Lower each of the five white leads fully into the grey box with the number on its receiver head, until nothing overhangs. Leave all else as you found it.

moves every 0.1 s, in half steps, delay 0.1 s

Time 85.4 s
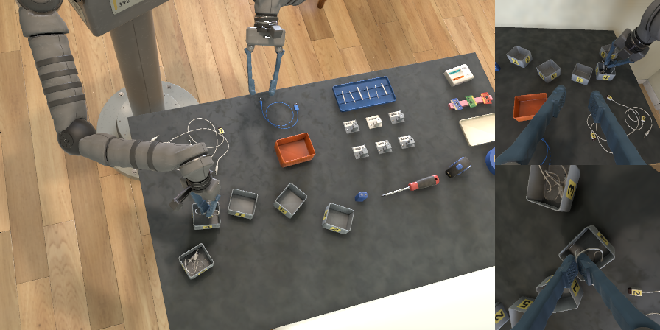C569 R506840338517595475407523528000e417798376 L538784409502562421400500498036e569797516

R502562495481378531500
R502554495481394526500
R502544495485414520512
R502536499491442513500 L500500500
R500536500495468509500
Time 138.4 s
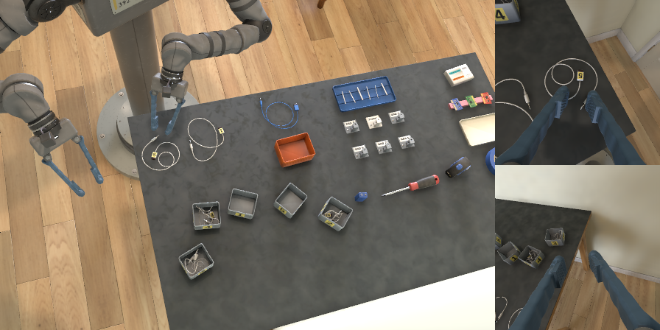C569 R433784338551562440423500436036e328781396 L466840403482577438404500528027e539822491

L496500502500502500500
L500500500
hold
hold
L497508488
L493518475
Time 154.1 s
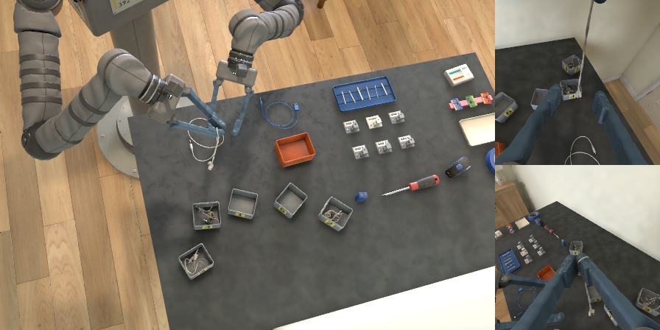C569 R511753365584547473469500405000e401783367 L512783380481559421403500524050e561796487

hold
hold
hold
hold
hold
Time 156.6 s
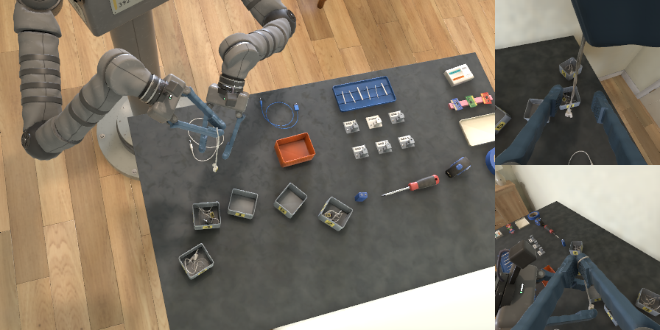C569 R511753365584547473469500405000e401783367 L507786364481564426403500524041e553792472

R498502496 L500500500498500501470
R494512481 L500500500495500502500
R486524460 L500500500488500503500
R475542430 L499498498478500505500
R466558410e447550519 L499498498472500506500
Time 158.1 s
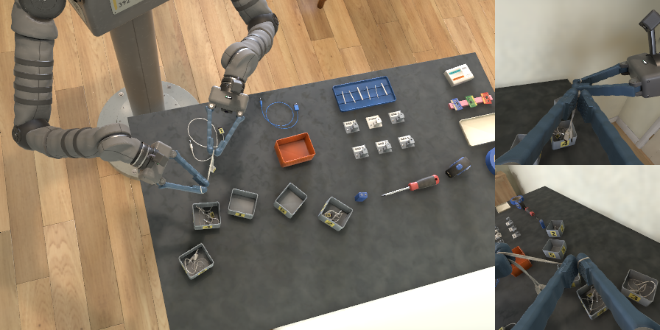C569 R504801347585546474470501405000e382815387 L506786363477522405403500524000e544818490

R527578584499502503500
R525562574
R517548552
R510538531
hold
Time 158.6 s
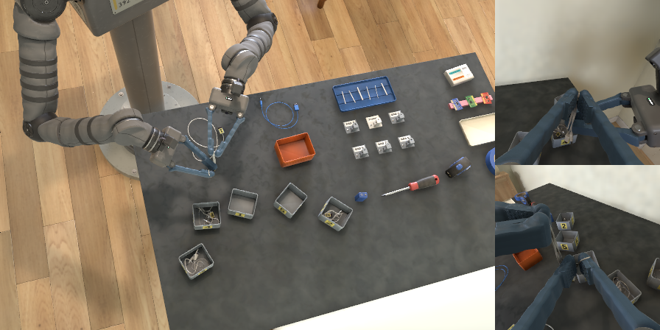C569 R508808360586544473469501405005e383823395 L507788363477523405403500524001e543819491

R503532507
hold
hold
hold
hold
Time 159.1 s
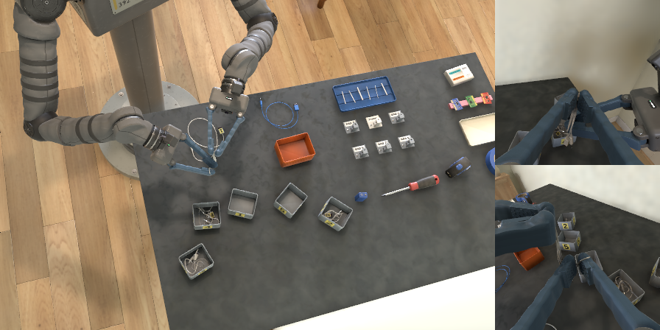C569 R508808361586544473469501405005e384824396 L507788364477523406403500524001e544819492

hold
hold
hold
hold
hold
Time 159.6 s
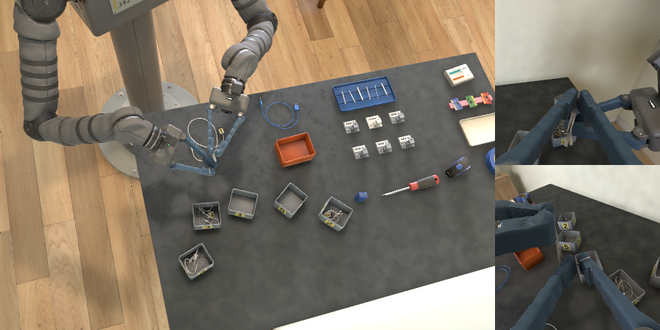C569 R508808361586544473469502405005e384824396 L507788364477523406403500524001e544819492

hold
hold
hold
hold
hold
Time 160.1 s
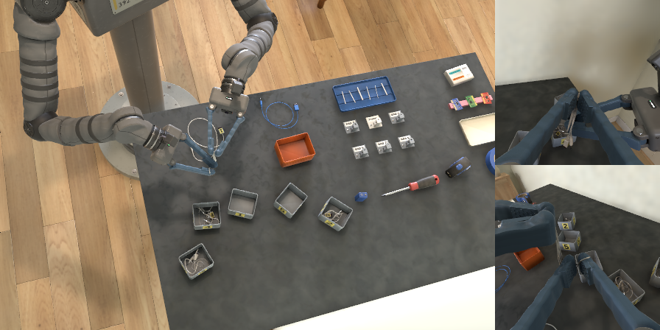C569 R508808361586544473469502405005e384824396 L507788364477523406403500524001e544819492

hold
hold
hold
hold
hold
hold
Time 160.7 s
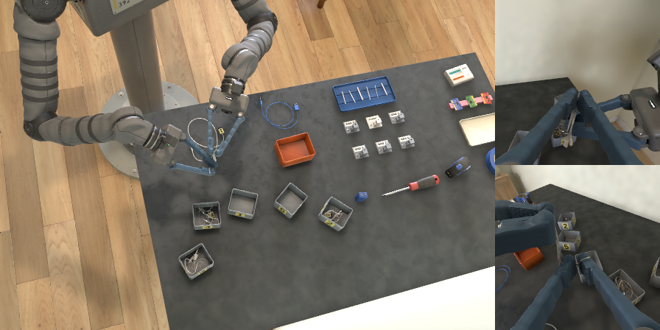C569 R508808361586544473469502405005e384824396 L507788364477523406403500524001e544819492

hold
hold
hold
hold
hold
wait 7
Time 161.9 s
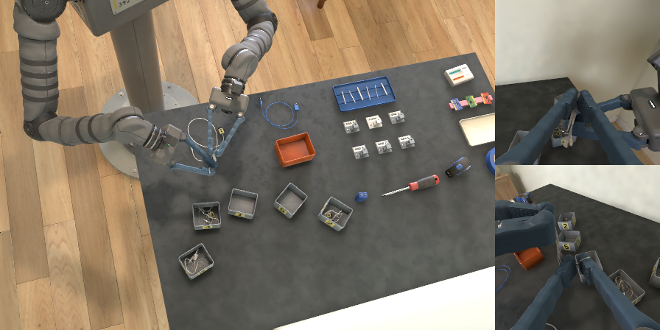C569 R508808361586544473469502405005e384824396 L507788364477523406403500524001e544819492

hold
R497524503
R490512507
R471494513e483490492
R454472519500500509531e471482485 L499476498
R441450529500498511500e466466469 L507484497501496506500
R437430540502498514500e470446448 L518494496508492514500
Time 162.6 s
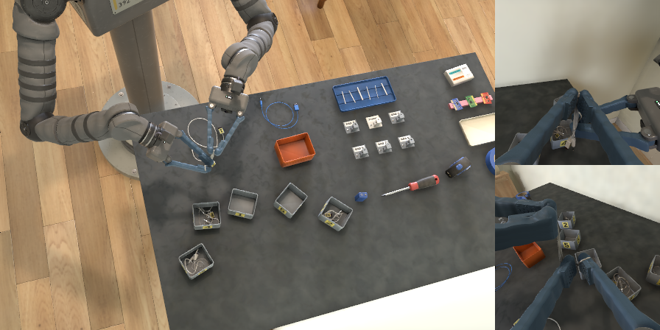C569 R503805363585546473469501405009e379821394 L507785364476521405403500524001e544818491

R448410550505496520500e495418421 L535508495520484526500
R462402557506496524500 L550518493529476535500
R478414549506496524500 L562522492534468546500
R487434539505498522500 L567522492537462549500e485490463
R492460521 L568522491536458552500e484486459
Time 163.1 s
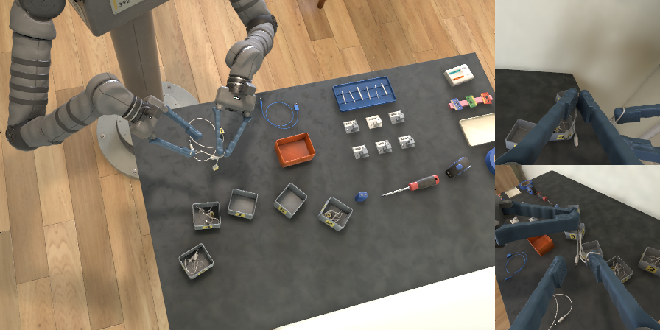C569 R494788373578557476471500404036e381803377 L515787362484532407403475507001e542817486

L568520491536456552500e484482455
L568520491534454551500e486478454
L569518493534452551500e488474453
L569518493532448551500e487472451
L569518493531446550500e487470451
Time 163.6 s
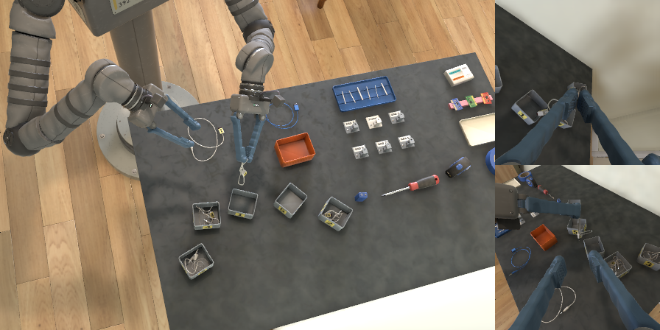C569 R493784375576561477471500404036e383799375 L530791360497552415423444468001e539812477

L569518493529444549500e484468450
L567520494529442549500
L569518493526440548500
L567518494525438546500
L567518494524436544500
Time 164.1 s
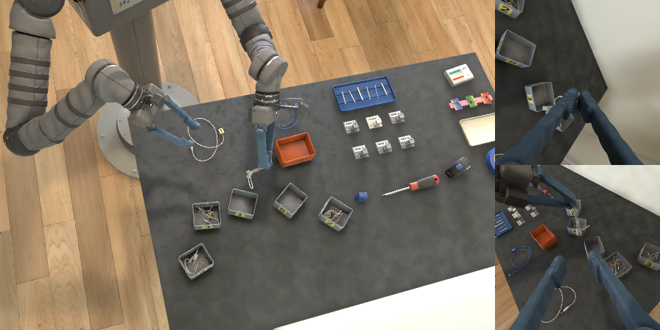C569 R493784375576561477471500404036e383799375 L545795359507569428467434433001e536805467

L567518494522434545500
L567516494522434543500
L567516494521432541500
L566516495521432537500
L561516494520432535500
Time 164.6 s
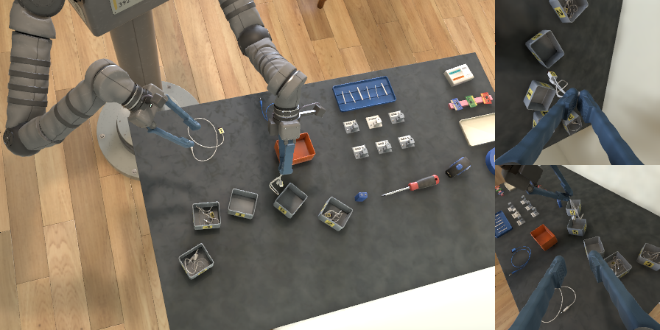C569 R493784375576561477471500404036e383799375 L557798358512582444518443420001e535796459

L553514496515440528500
L540510497512452521500
L526506499508470512500
L515502500
hold
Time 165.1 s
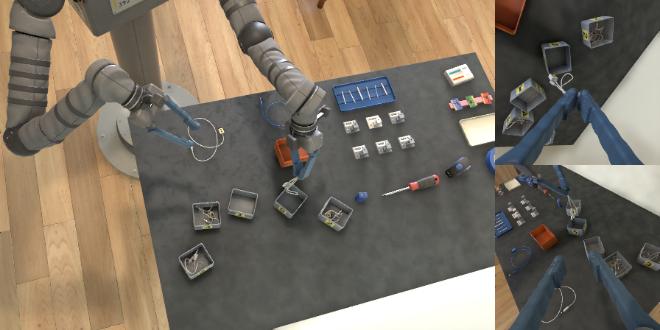C569 R493784375576561477471500404036e383799375 L568801357514591460560460430001e534783451

hold
hold
hold
hold
hold
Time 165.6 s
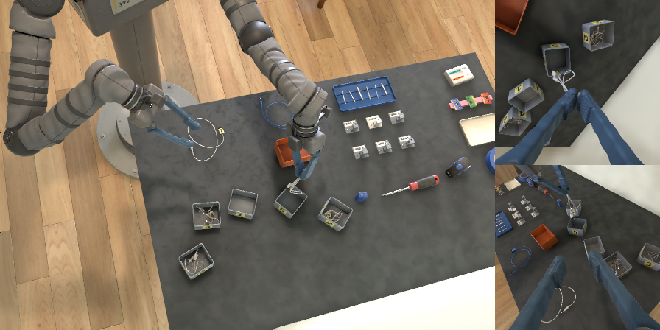C569 R493784375576561477471500404036e383799375 L569801357514591460560460431001e534783451

hold
hold
hold
hold
hold
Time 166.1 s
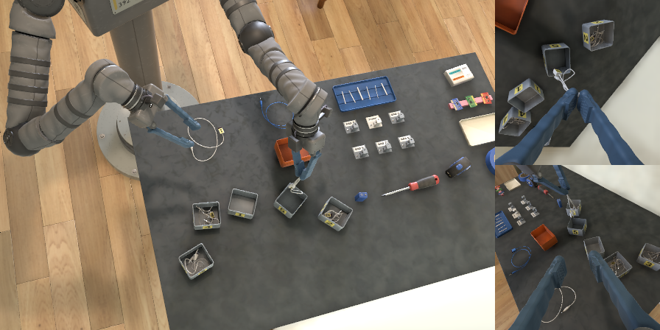C569 R493784375576561477471500404036e383799375 L569801357514591460560460431001e534783451

hold
hold
hold
hold
hold
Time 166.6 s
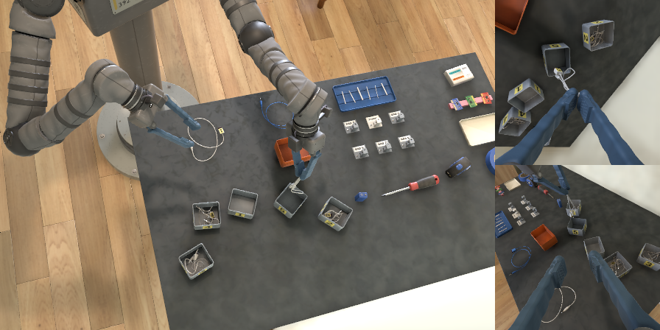C569 R493784375576561477471500404036e383799375 L569801357514591460560460431001e534783451

hold
hold
hold
hold
hold
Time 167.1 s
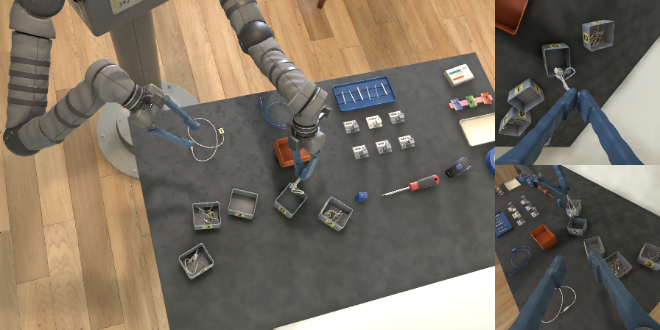C569 R493784375576561477471500404036e383799375 L569801357514591460560460431001e534783451

L499512498
L499530498
L500558496
L500580496
L500598496500502500500
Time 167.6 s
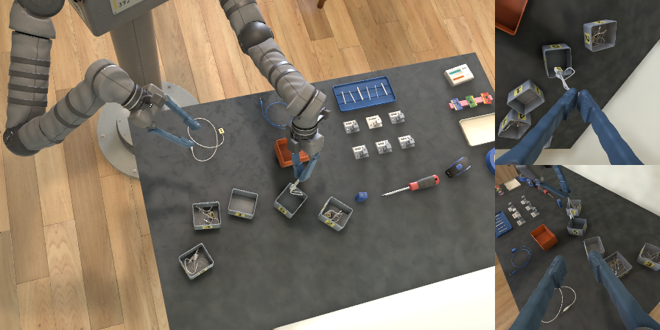C569 R493784375576561477471500404036e383799375 L568807356514591460560460431001e534786453

L499604494502510495500
L499604494509530485500
L499598492514552472500
L500590491522576461500
L500584491528596455500
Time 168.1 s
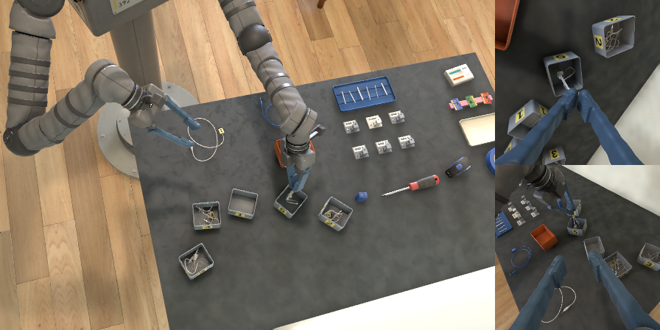C569 R493784375576561477471500404036e383799375 L568826355515591462547460422001e534792456

L500578489531610451500
L500574491531616453500
L503570492530618454500
L503564492527618457500
L504556494523608463500
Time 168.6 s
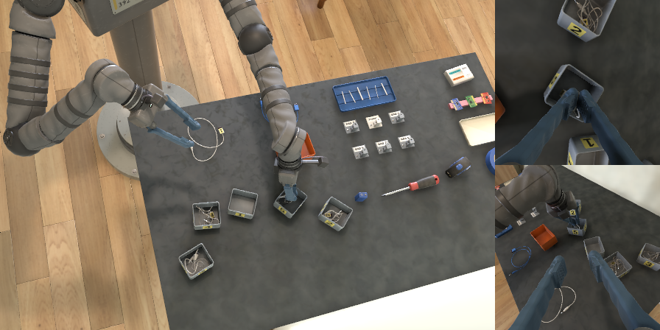C569 R493784375576561477471500404036e383799375 L569844353520593469458479412001e534788454

L505548496519592469512
L503534497512562479500
L501518497508536488500
L501506497504516494500
hold
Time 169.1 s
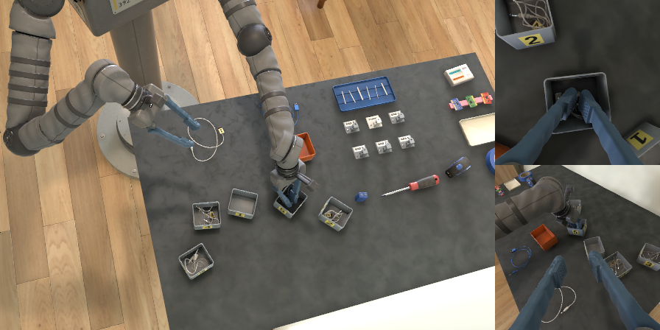C569 R493784375576561477471500404036e383799375 L569852352520593469418499443011e533787453

hold
hold
L498498501
L497494503
L495482509
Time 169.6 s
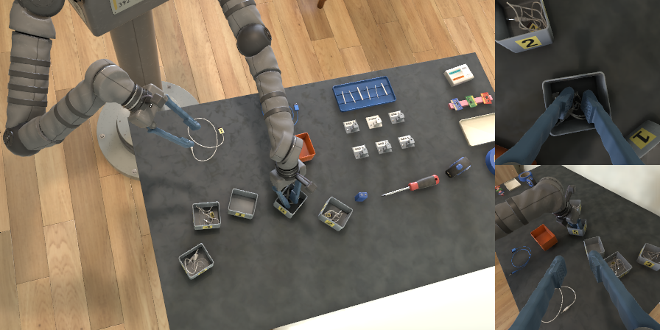C569 R493784375576561477471500404036e383799375 L569852352521593469416500446013e533787453

L493468514
L489448518
L484436523500500500513
L486430522
L487434519
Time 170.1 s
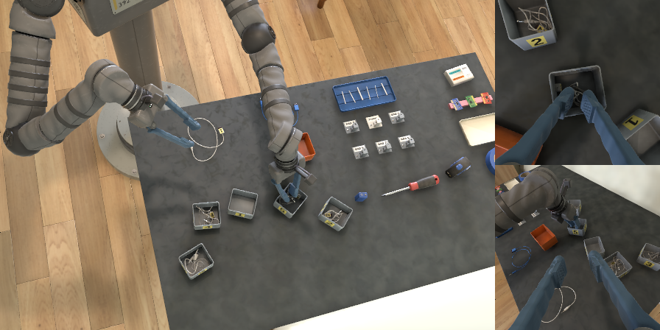C569 R493784375576561477471500404036e383799375 L567843355521592468416500446013e537791457

L491452515501500502500
L495468509
hold
hold
hold
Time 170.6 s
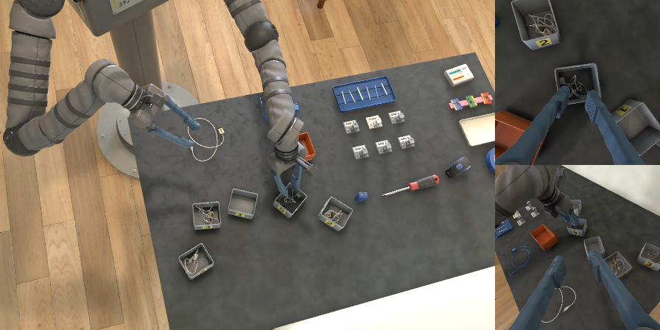C569 R493784375576561477471500404036e383799375 L566835358520593468416500446026e539792459

hold
hold
hold
hold
hold
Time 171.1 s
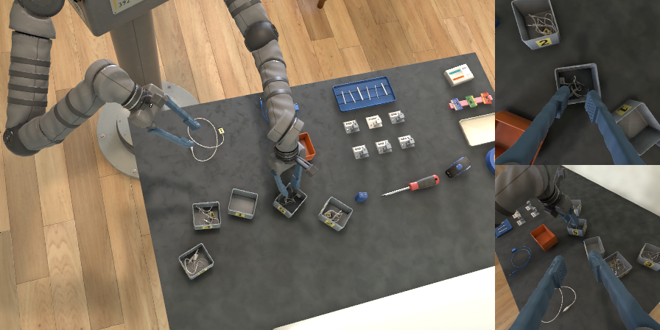C569 R493784375576561477471500404036e383799375 L566835358520593469416500445026e539791459

hold
hold
R487500491500504500500 L488496512499502498500
R473500479500508500500 L476492529497504497500
R453500464500512500500e454494505 L455486556494506496500
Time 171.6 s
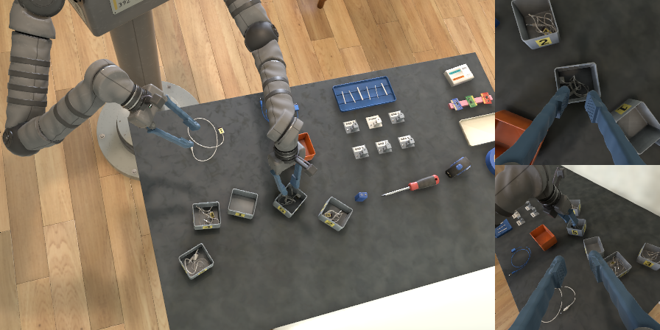C569 R492784373575561476469500405036e381799375 L564834359521592468416500446026e540794461

R445500457500516500500e446494507 L439482578491508495500
R452500462500514500500e453494508 L425480596490510493500
R467500475 L415480604489512494500
L413486608489512494500
L413496608489512496500e492574589
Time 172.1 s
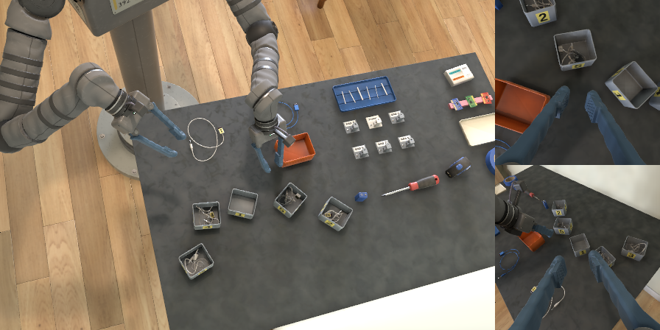C569 R483784367573561470462500407036e372798376 L549830378522588458412500452026e542812479

R499500498 L412510610491512495500e487572592
L413520609491512495500e482568596
L412526610490512493500e483562602
L411528608489512494500e482554605
L409530609489512496500e481548609
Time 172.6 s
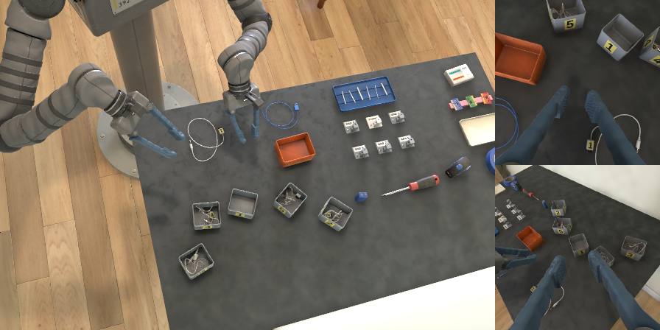C569 R483784367573561470462500407036e372798376 L530834401522583449408500460026e539826500

L411530608489512496500e480540612
R500500500501502502500 L414528605489512496500e482532611
L419526598489510496500e482524607
L435520580492508497500
L452516559495506498500
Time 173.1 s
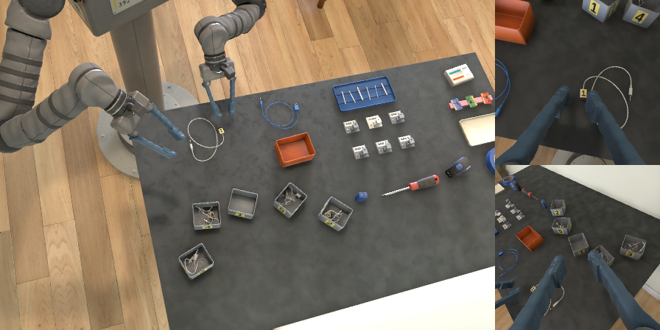C569 R483784367573562470461500408036e372797376 L513839422521577440405500467026e535833522

L473510532
L487506515
hold
hold
L500500500
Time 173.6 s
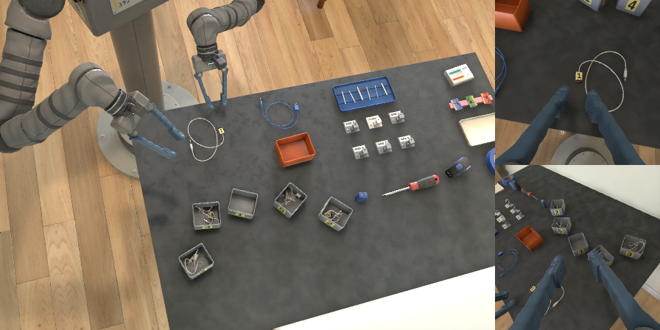C569 R483784367573562470461500408036e372797376 L510840426520577439405501469026e535833527

hold
L502504495
L506512484
L511526466
L519540445
L523552435
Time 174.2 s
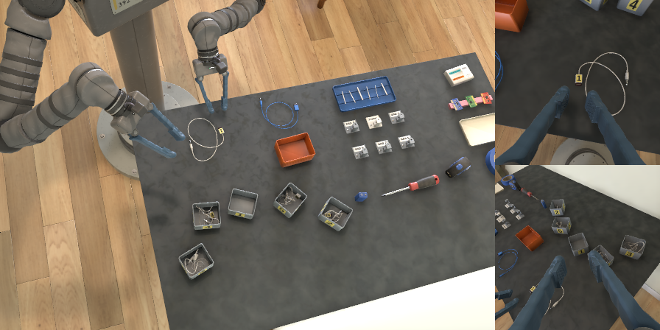C569 R483784367573562470461500408036e372797376 L511844422520577439405501469026e536832525

L520558434
L517554446
L512544464e503498497
L507530481
hold
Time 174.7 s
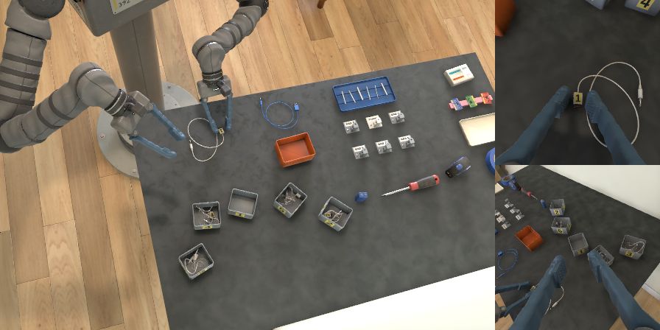C569 R483784367573562470461500408036e372797376 L515854411520577439405501469026e538831521

hold
hold
L501506497500500500475
L501508497
hold
hold
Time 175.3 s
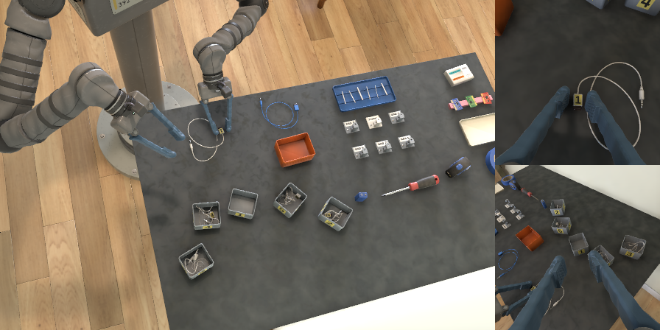C569 R483784367573562470461500408036e372797376 L514854411519577439405500469022e538831521

L503506501
hold
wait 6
L503488501499500498500
L503468501
L503432497497500497500
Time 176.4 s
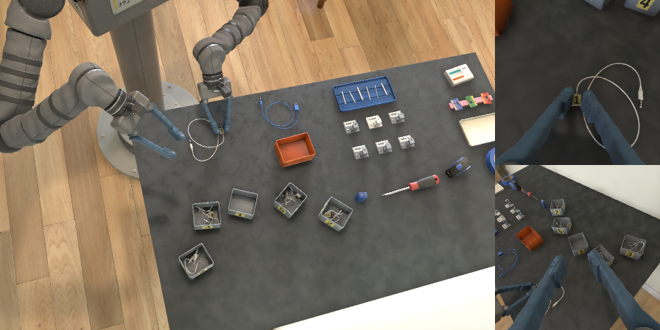C569 R483784367573562470461500408036e372797376 L514854411520576438405500469013e538831521

L500400491493502499500
L504378479488504497500e500492447
L507368466485506496500
L507366453482508495500
L508364444480508494500
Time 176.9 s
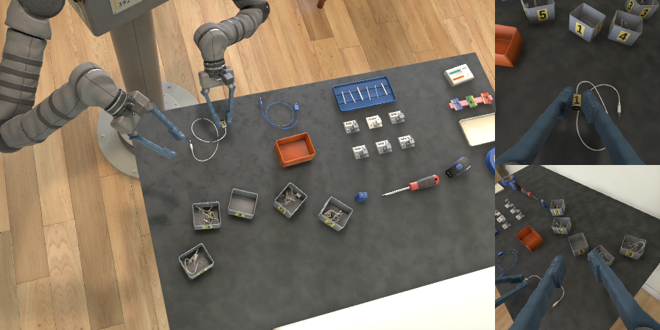C569 R483784367573562470461500408036e372797376 L515832407520571433404500472013e539830513

L508366439480510494500e516466418
L507366438478510495500e517462420
L508368439478512495500e518456424
L508366439476510495500e522450427
L508366439476512495500e521446429
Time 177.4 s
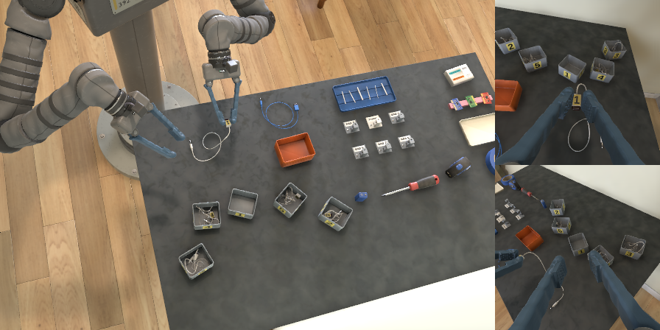C569 R483784367573562470461500408036e372797376 L517801393517558421402500479013e543820493

L505366438476510495500e520442432
L508366439476512495500e519440434
L507366442476510495500e516438438
R506504504500498500500 L506364451479510496500e515436441
R516512510500496500500 L504362461479510498500e516432442
